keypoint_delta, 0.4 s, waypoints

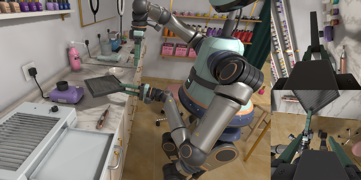R 22 239 704, 0 100 0, 13 0 99, 80. L -48 384 678, -96 -1 27, -1 100 1, 23. Camera 507, 3 50 86, 100 -5 0

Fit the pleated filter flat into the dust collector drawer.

R500500500 L493499485494490394494510394
